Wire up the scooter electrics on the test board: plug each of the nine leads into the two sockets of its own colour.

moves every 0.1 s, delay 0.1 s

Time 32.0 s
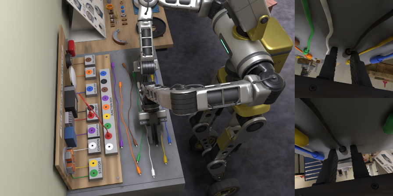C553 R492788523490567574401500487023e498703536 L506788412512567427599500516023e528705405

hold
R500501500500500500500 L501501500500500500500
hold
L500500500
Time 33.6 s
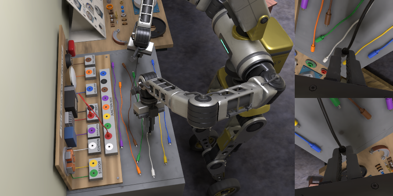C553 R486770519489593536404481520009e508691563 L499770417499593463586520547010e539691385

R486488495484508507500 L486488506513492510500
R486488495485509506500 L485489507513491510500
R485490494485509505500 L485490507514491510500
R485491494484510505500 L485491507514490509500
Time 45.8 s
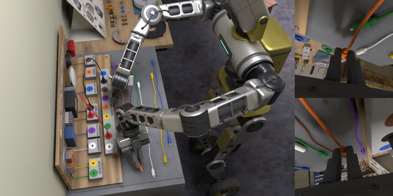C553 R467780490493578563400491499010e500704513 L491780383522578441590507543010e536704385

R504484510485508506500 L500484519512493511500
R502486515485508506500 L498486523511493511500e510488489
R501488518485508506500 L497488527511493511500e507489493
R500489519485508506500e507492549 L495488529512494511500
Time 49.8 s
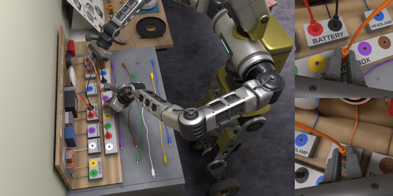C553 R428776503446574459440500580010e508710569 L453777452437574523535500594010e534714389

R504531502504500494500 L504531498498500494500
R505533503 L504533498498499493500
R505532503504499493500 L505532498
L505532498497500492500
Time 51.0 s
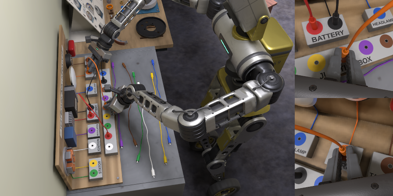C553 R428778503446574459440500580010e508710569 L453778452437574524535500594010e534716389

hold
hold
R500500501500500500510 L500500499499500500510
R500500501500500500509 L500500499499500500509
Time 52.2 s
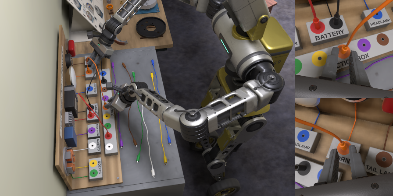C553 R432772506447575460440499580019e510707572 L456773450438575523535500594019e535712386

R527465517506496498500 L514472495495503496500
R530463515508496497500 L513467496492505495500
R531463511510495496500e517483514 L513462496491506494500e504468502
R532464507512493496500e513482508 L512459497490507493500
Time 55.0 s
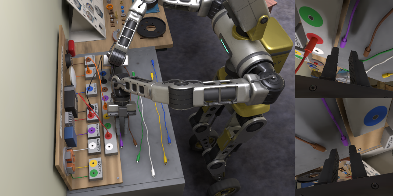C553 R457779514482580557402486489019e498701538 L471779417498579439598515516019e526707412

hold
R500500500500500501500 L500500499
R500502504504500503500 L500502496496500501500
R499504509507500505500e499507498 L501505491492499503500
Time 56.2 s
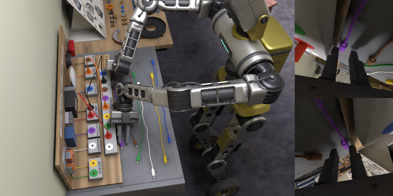C553 R456786521472565571404475486019e498708534 L472786411495565424596525515019e526714415

R504503500501500492500 L504503500501500492500
R503505501501500486500 L503505500502500486500
R501504500502500485500 L502507500503500484500
R500503499502500487500 L503508500503500486500
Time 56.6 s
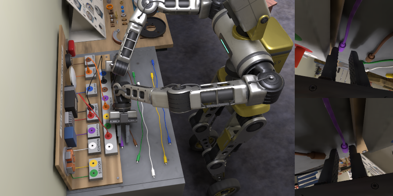C553 R457787521482567572402489485019e498710533 L473786411503566425598512515020e526718416

R500503499501500491500 L504510500503500490500
hold
L504511500502500496497
hold
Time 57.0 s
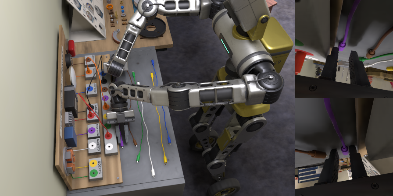C553 R458788521489567573401500485019e498712531 L473785411509566425599503515019e526721421

R499501500500500500481 L505511500502499497483
hold
L503513500503500497500
hold
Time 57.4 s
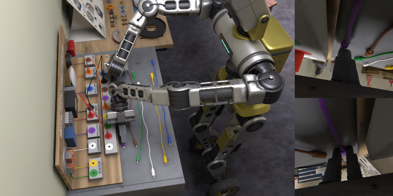C553 R458788521489567573401500485010e498713531 L474785411511565425599502516000e526721422

hold
hold
L501504500
L500497500503500499523
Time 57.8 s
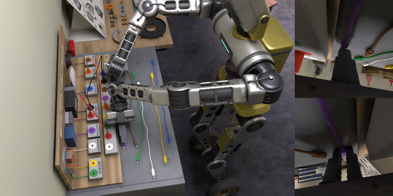C553 R458788521489567573401500485010e498713531 L474785411511565425599501516000e526722422

L498492503
L497489506
R500501500 L498494506
hold
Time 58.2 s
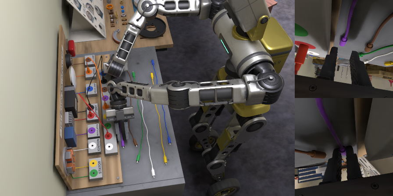C553 R457788521489567573401500485010e498712531 L473782413512567427599500516023e526719422

hold
hold
hold
hold
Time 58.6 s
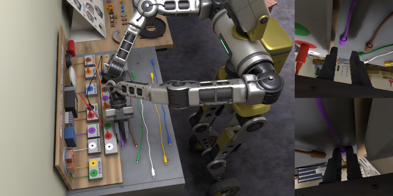C553 R457788521489567573401500485010e498712531 L473782413512567427599500516023e526719422

L500505496499500505500
L501509494499500509500
L501508495499499508500
L501507498499499505500
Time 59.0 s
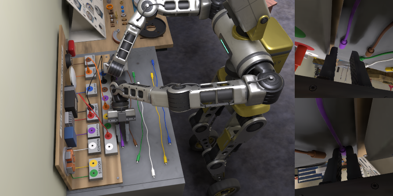C553 R457788521489567573401500485010e498712531 L473784411506567426598508516023e526719418

L501506500
L501504500500500498500
L501505500501500495500
L501507500501500493500
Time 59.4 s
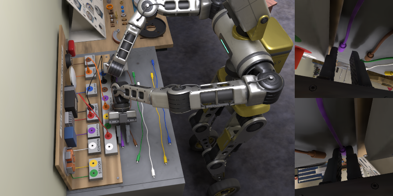C553 R457788521489567573401500485010e498712531 L473786411507566425598509517023e526720418

L502509501502501492500
L502510501503501493477
L503511501503500495500
hold
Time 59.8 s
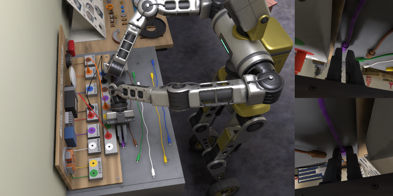C553 R458788521489567573401500485010e498712531 L473785411510566425599503517000e526721421

hold
hold
hold
L501504500502501498500
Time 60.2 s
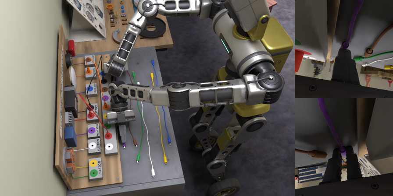C553 R458788521489567573401500485010e498713531 L474785411512566426599502517000e526722421

L501496500502501498523e499490495
L500493499
L499492499
L500496500
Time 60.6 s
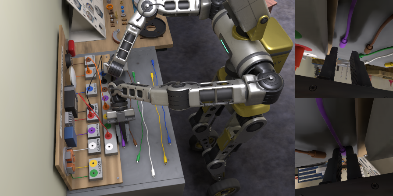C553 R458788521489567573401500485010e498712531 L474783411512567426599500516023e526719420

hold
hold
hold
hold
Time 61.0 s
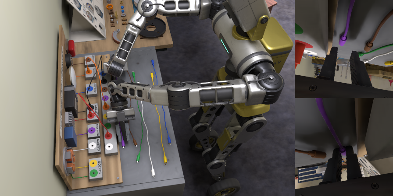C553 R458788521489567573401500485010e498712531 L474783411512567427599500516023e526718420

hold
L500506501500499500500
L500511501
L499511500500499500500
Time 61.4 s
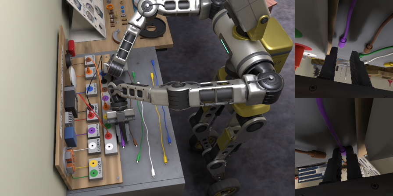C553 R458788521489567573401500485010e498712531 L474785411513567427599500517023e526720421

L500509500
L501507500
L501506500
hold
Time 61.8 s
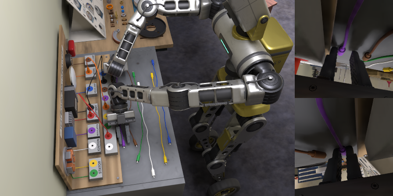C553 R458788521489567573401500485010e498712531 L474788411513567427598500518023e526722422

hold
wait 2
L500501501500500500477
hold
L499501500
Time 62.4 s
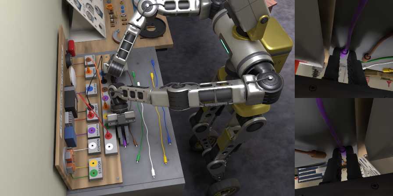C553 R458788521489567573401500485010e498712531 L474788411513567427598500518011e527723422

hold
R500499500499500500500 L499499500501500501500
R501494499498501501500 L501495500502499502500
R503487499495503503500 L502488501504496504500
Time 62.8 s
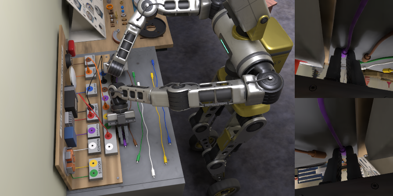C553 R458788521489568573401499485010e498712531 L474788411513568427598501518010e526722422

R505482499491506504500 L504482501507494507500
R506480498488507505500 L506479502509492509500
R507480496487508505500e504481523 L507480502510491510500
R507482495487508506500 L507482501510491511500
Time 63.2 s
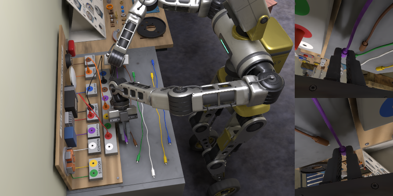C553 R460780520490577563401491495010e498706539 L476780412511576437596509528010e526714411

R507484493486508506500 L506484500511490511500e508480470
R507486491486508506500 L506486499511490511500e510481471
R507488489486508506500 L505488498511491511500
R506489488486508506500 L504489497511491511500
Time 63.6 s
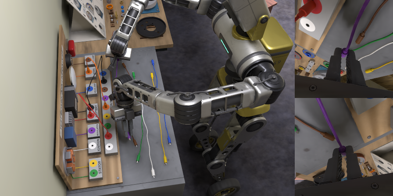C553 R463773516489588547402482510009e501700549 L479773412504587451588520544010e530705398

R505489487486508506500 L504489496511490511500
R506490487486508505500 L504490496510490511500
R506490487486508505500 L504490496510491511500
R505490486486508506500 L504489497511491511500
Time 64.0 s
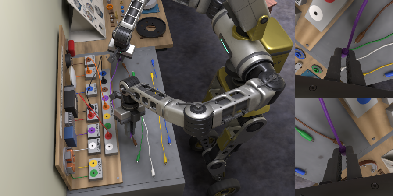C553 R466768511485595528406478526009e504698557 L481768411495594466576526560010e536701385

R505490485486509506500 L503490496511491510500
R504491485486509505500 L501491496511490510500
R502492484486509504500e505498509 L499492497511489509500
R500492483486509503500 L498492497511489508500
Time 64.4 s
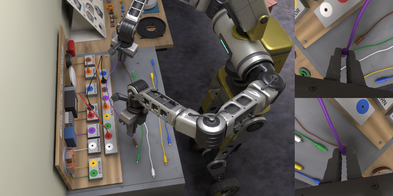C553 R468763503479598507414478546009e507697564 L482763409482597482559525577010e546700372

R499492482486510503500 L498492497512489508500
R500492482485510503500 L498493497512489509500
R500492482485510503500 L497493497512489509500
R499493481486510502500 L497493497512489508500
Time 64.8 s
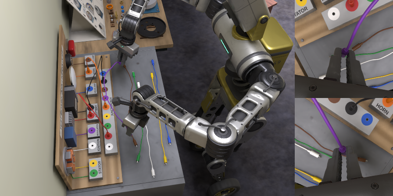C553 R468759495475596489423487563009e509698567 L481760408471596496542517589010e553702365

R499495479486510502500 L496494498512489508500
R498497476486510502500 L492496502511489507500e508501494
R496499472488509502500 L487499507510489506500
R492502469490508501500e491501484 L479502515508490505500
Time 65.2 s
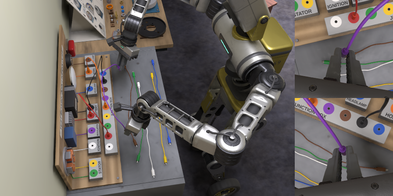C553 R467758486470592475433498574009e508700567 L478758408462592505527506596010e557703362

R488505465492507501500 L470506522506492504500
R485508466493506502500 L465508525505494504500
R484510470494505503500 L463509523504495505500
R484511478495503504500 L463511518503496506500
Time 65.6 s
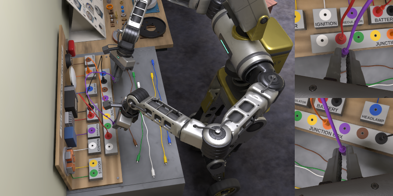C553 R461761470464588468441506581009e502703555 L462761418454589509514498599010e546707372

R484513487496502506500 L463513511502497508500
R484515494496502508500 L465514507501498509500
R485515496497502508500 L468515504500499509500
R488516497498501508500 L473516502499499509500e491509514
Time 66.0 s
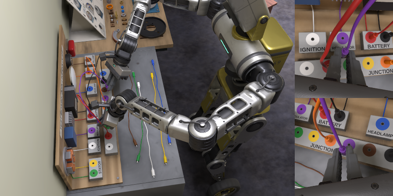C553 R454767466456582464443505582009e501707553 L449766422445583509511497599010e540711378

R491517498498501509500 L480518501499499510500
R495515498498501508500 L487516501499500509500
R498511498499500506500 L494512501499500506500
R499506499 L497506500
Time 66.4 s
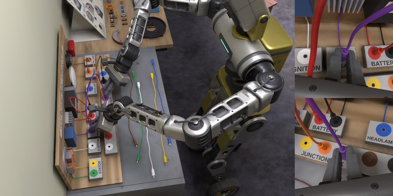C553 R451774464445575462444500583009e501713552 L440774423434575507510500599010e537717383

R500503500500500501500 L499503500
L500501500
hold
hold
hold
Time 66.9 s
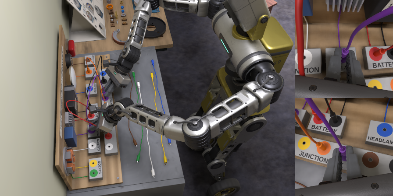C553 R451775464445574462444500583009e501714551 L440775423434575507510500599010e537718383

R500502500 L500501499
R499504500 L499503499
R500507501 L500506499
R501509501500500499500 L501509500
R502517501501500498500e499504496 L502517499500500498500
